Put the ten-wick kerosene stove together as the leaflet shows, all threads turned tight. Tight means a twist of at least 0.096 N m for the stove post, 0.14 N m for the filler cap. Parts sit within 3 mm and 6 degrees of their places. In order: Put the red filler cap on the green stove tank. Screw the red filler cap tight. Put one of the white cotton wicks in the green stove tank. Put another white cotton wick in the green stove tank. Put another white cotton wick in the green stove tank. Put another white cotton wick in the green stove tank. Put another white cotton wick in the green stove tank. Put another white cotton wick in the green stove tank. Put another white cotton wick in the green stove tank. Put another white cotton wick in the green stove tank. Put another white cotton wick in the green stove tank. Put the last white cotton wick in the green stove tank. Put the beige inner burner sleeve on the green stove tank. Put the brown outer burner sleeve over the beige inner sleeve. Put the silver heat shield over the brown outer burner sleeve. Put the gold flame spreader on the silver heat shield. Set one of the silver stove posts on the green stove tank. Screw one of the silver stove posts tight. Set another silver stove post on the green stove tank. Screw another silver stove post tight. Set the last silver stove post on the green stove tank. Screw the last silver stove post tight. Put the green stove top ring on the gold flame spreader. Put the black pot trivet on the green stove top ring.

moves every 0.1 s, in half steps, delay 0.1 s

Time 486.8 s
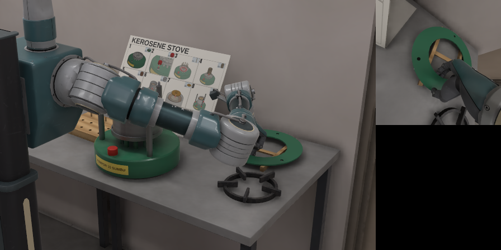C524 R543703658482597482568526569033t515524623i524572625m506572625r490540562l479539556e527647566

hold
R496492500t501511498m499494498r500500497l500500498
R496476500
R498450500
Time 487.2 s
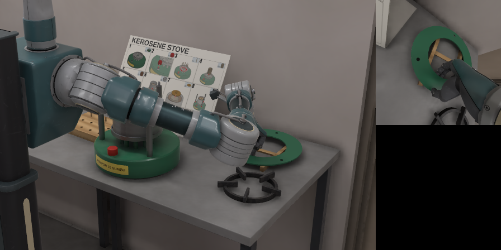C524 R543702658482596481568526569032t515524624i524571625m506571625r490540559l479539553e527647566

R496428498502498498500r500501498l500501498
R494410498
R492398496500496498500
R488392494500494498500r499502499l500501499
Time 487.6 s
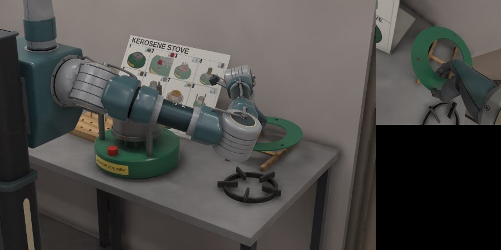C524 R543686658482597482567526570032t515524624i524571625m506571625r490541557l478540551e528641566

R482392491500490498500
R477396485500486498500
R471398481500482500500e508460496
R461404476502478500500
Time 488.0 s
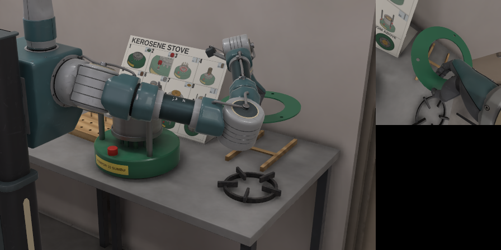C524 R539663655484597480561526575032t515524624i524571625m506571625r490542556l478541551e530634566

R451412470502472500500
R441426466500466500500
R437444462500464500500
R436464459500462500500
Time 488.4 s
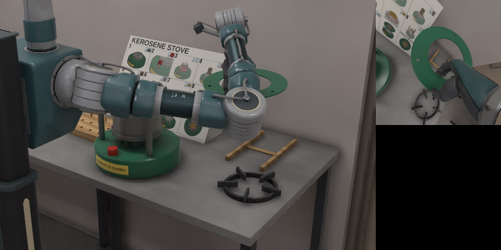C524 R529645649489597477543525587032t515524624i524571625m506571625r490542556l478541551e531628563

R436478459500462500500
R435486463500462500500
R437492466500462500500
R441494470502462500500t502511497i499493498m500495498r500501500
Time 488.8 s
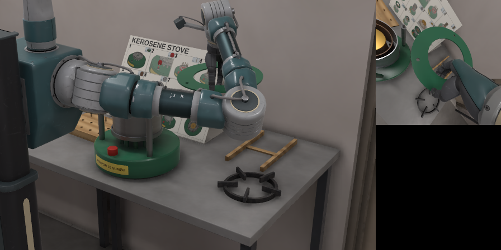C524 R516640640496597475517526595032t515524624i524571625m506571625r490542556l478541551e530627558

R445494474502462502500
R451492480500462502500
R455494486500462502500
R456492492502462500500
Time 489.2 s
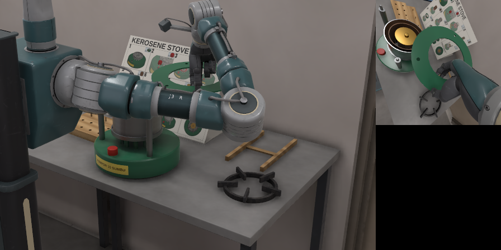C524 R505639635503597474489526596032t515524623i524571625m506571625r490543556l478541551e530627557

R460492494502462500500
R464492501500462502500
R466494505500462502500
R470492511500462500500
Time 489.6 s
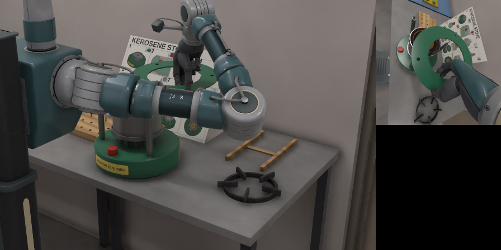C524 R497637634510597476462526589032t515524623i524571625m506571625r490543556l478541551e531628562

R475492515502462500500e503498536
R479492521502464502500
R483492523502464502500
R483494527502462502500e502500542
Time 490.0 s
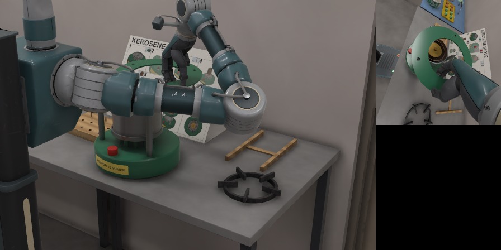C524 R493636638516597480439525575032t515524623i524571625m506571625r490543556l478541551e531628571

R485492531502462502500e503490538
R487492532502462502500e500490540
R487494532502462500500e498480540
R487498532500462500500e499480538
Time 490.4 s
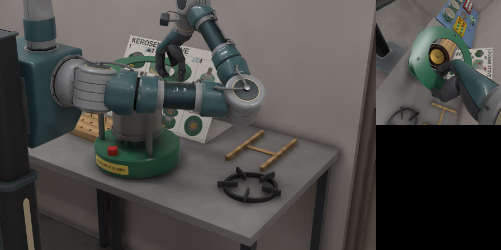C524 R491634645521597486420525555032t515524623i524571625m506571625r490543556l478541551e531625581

R487496532502464502500e497476536
R489502528502468502500e497482528
R491508520502474502500
R494514512502484502500
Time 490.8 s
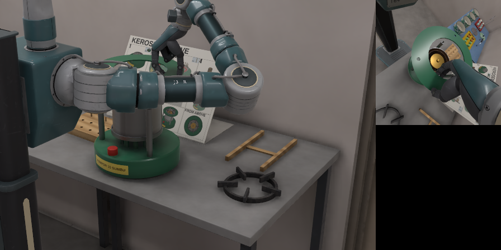C524 R489634652524597492409525533032t515524623i524571625m506571625r490543556l478541551e531622588

R496520504
R496518500
R496508498500500500500
hold
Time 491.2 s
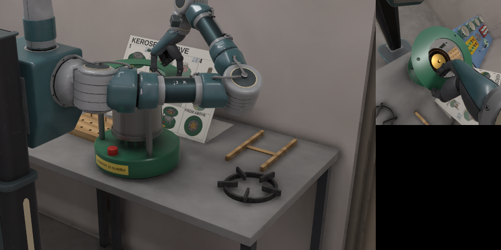C524 R488638653524597494407525529032t515524623i524571625m506571625r490543556l478541551e531624588

hold
R498500500500500502500
hold
hold
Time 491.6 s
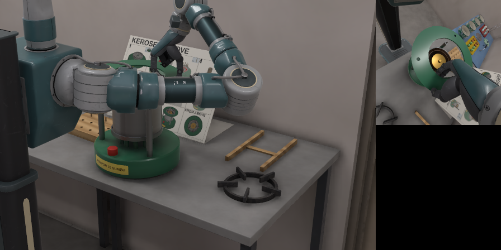C524 R489638653524597493407525528032t515524623i524571625m506571625r490543556l478541551e531624588

R496500500
R492510502498500500500
R488522504498500498500
R484532505498500496500
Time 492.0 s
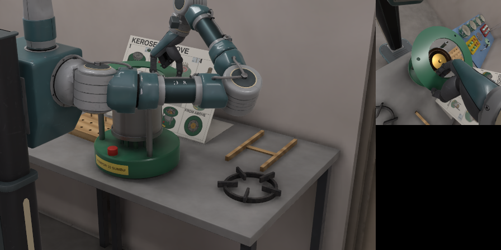C524 R488640653525597492408526528032t515524623i524571625m506571625r490543556l478541551e530625588

R486536505498500498500
R490534504498500500500
R494526502
R496514500
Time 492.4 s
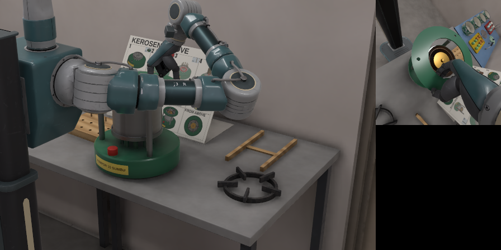C524 R486647654527596490408528528032t515524623i524571625m506571625r490543556l478541551e530628589

hold
hold
hold
R498502500500500498500
R498506498
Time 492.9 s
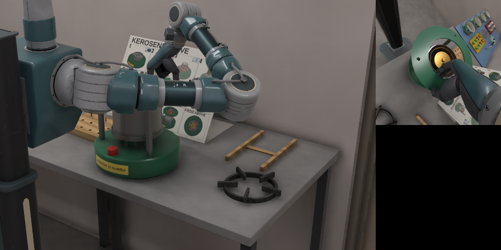C524 R486648654527596490408529528032t515524623i524571625m506570625r490543556l478541551e530628589

R496510498500500498500
R496510500
R496510500
R496510500
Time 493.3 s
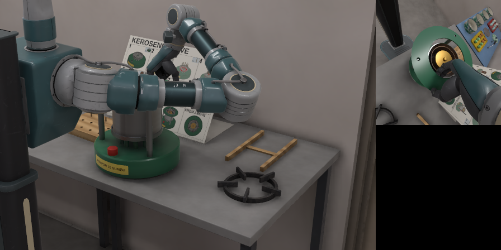C524 R486650654529595490409530528032t515524623i524571625m506570625r490543556l478541551e530629589

R496508500
R496508500
hold
hold
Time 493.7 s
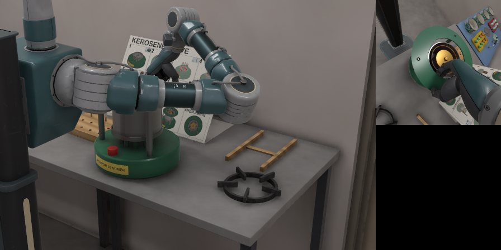C524 R486652654529595490409530528032t515524623i524571625m506571625r490543556l478541551e530630588

hold
R498500500500500500500t501506499i499497500m500498500
R498498500t499500500i500499500m500499500
Rt500499500i500501500m500501500
R496498500t500498500i500501499m500501499
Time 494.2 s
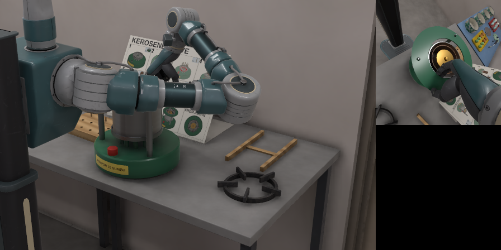C524 R486652654529595490409531528034t515523623i523572625m506571626r490543556l478541551e530629589

R492492502t500497500i500502500m500502499
R490484502t500497500i500502500m500502499
R492466502t500493501i500507501m500507500r500498503l500500502
R496454500i500506500r500497504l500499503
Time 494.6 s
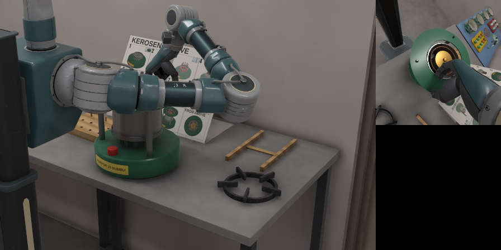C524 R485649654529595490409530528040t515520623i524575625m506574625r490543556l478541551e530628590

R496456500t500495501r500498507l501498506
R496468500t500497500l501499503
R496484500r500500504
R498496500l500500502
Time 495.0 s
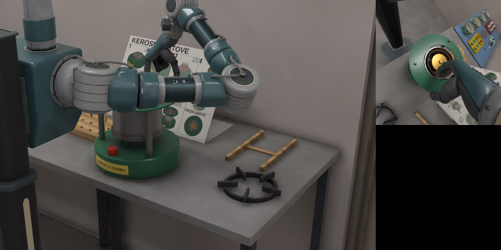C524 R485640654529595490409530528051t515514624i524580625m506580625r490540563l479540556e530624593

Rr500500502
Rr500500502
Rl500500502
hold
hold
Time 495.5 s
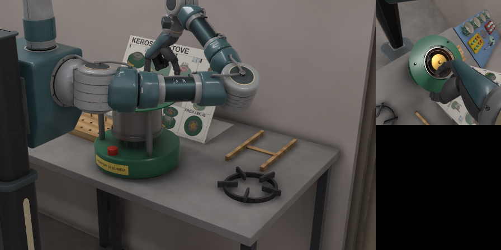C524 R485640654529595490409530528052t515514624i524580625m506580625r490540566l478540559e530624593

Rt500499500i500501500m500499500
Rt500494501i498508501m499490497
Rt500485501i495517501m499471479l501500500
Rt500479499i494519499m500466460
Rt501481498i494516497m500477457
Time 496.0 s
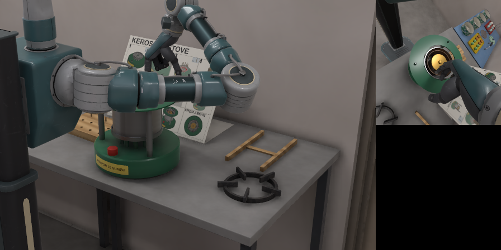C524 R485640654529595490409530528058t515503625i520594627m506558611r490540566l479540559e530624593

Ri498509498m501493473
Rt500495499i498504499m501499490
Rm500500496
hold
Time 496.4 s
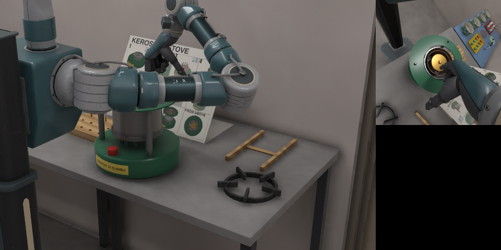C524 R485640654529595490409530528072t515488623i516606624m506544576r490540566l479540559e530624593

R502498498500502500500t500505501i499495501e502492492
R510496492502506502500t500511502i500489502
R527496485504516504500t500513501i500489501
R545500478506524504500t500506500i500494500
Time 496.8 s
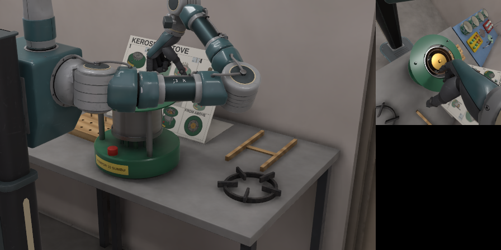C524 R488639653527596490410528533057t515498625i515595626m506544574r490540566l479540559e531624588

R559502472508532506500t500503500i500496500
R565506471510536508500t500501500
R567510469510536508500t500507501i500493501m500500499r500500499
R569510469508536508500t500501500i500499500m501500500r500500499
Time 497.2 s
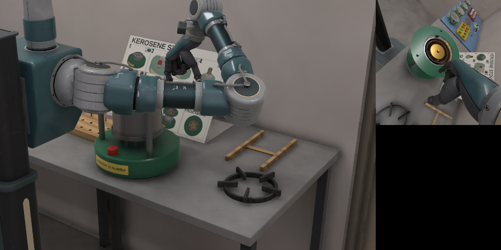C524 R502641647518598491420520557050t515502625i515590626m506544574r490540566l479540559e531625570

R569512469508536508500t500505500i500495500m500500499
R569514469510536506500t500499499i500502499m500500501r500500501
R567524467510536506500t500502500i500497500r500500501
R567536467508536508500t500498500i500503500
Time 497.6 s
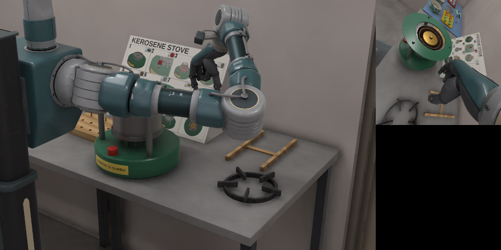C524 R518644640510599493437511577047t515504624i515588625m506544574r490540566l479540559e529625551

R563550470508536508500
R557562474508532506500
R547572478508526504500
R537578481506520504500
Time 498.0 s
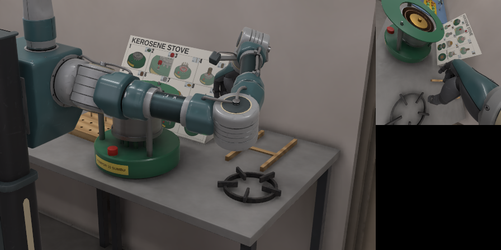C524 R530657634503600497457504590049t515503625i515590626m506544574r490540566l479540559e523623537

R527580485504516502500
R520582491502512502500
R512580492502508502500
R508580494502506500500
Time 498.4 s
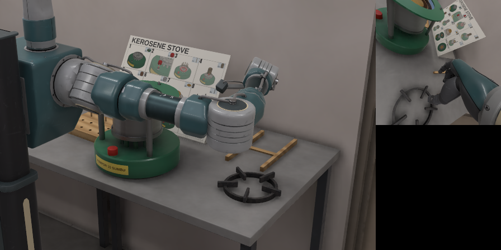C524 R536674632500600499466501594049t515503625i515590626m506544574r490540566l479540559e521623533

R504576496502504500500
R502572500
R500562500
R498546500
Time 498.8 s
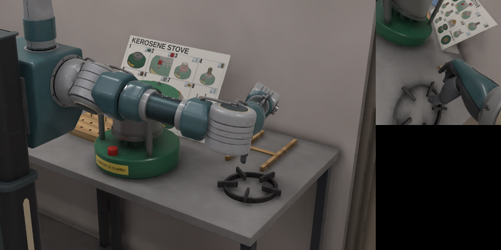C524 R537690631500600500468500595049t515503625i515590626m506544574r490540566l479540559e521625533

R498528500
R498512500
hold
hold
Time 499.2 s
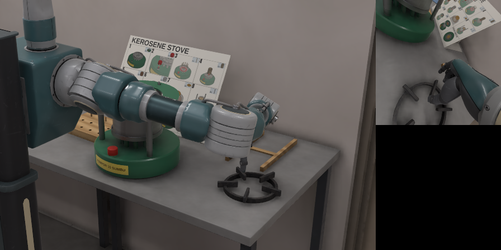C524 R537694631500600500468500595049t515503625i515590626m506544574r490540566l479540559e521626534

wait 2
R506508502
R514518505
R516530505
R512538502
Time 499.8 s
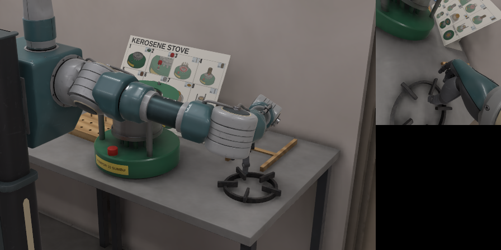C524 R539697632500600500468500595049t515503625i515590626m506544574r490540566l479540559e522628536

R506534500
R502526500e504498506
R498514502e502496502
hold
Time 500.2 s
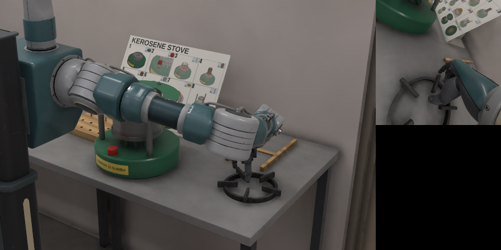C524 R541702632500600500467500595049t515503625i515590626m506544574r490540566l479540559e523630537

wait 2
Rt500503500i500496500
hold
Rt500503500i500496500
Rt500503500i500496500
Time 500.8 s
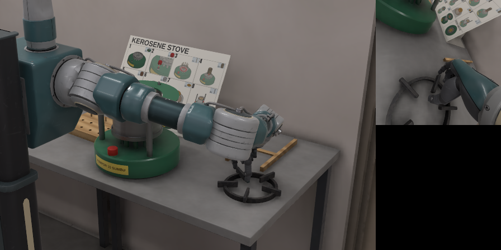C524 R541702632500600500467500595044t515506625i515586626m506544574r490540566l479540559e523630537

Rt500503500i500496500
Rt500503500i500496500
Rt500503500i500495500
Rt500503500i500495500
Rt500503500i500501500
Rt500503500
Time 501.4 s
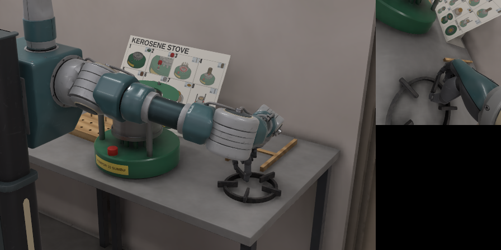C524 R541703632500600500468500595037t515511625i515582626m506544574r490540566l479540559e523630537

Ri500495500m500500499r500500499
Rt500511499i501486498m500500497r500500497l500500498
Rt501518498i502479497
Rt501520497m500500497r500500497l500500497
Rt501522496i502479496m500500497r500500497
Rm500500497r500500497l501501498
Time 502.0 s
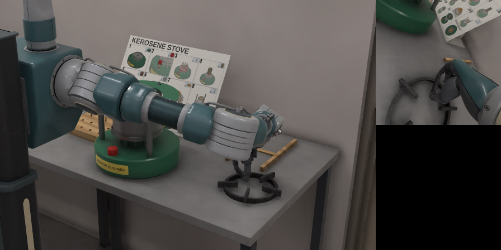C524 R541703632500600500468500595034t515513624i516579625m506544570r490540562l479540556e523630537

R498500500t501521497m500500497r500500497l501501498
Rm500500497r500500497l500501498
hold
R498492500m500500497r500501497l500500498
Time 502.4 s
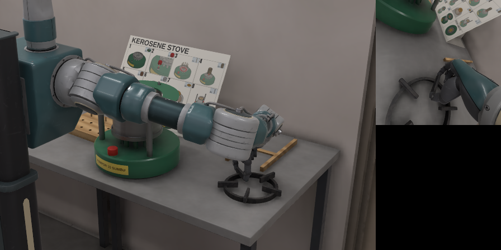C524 R541703632500600500467500595034t515513624i516579625m506544567r490540559l479541554e523630537

R498476500
R498454500m500500497l500501498
R494434502
R492414504m500501498r499501499
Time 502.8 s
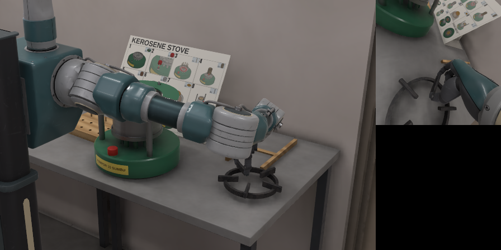C524 R540694632500600500468500595034t515512625i516578625m506544563r490541557l478542551e522627535

R488402506
R482396509
R474398511r500502499
R465400517498502500500
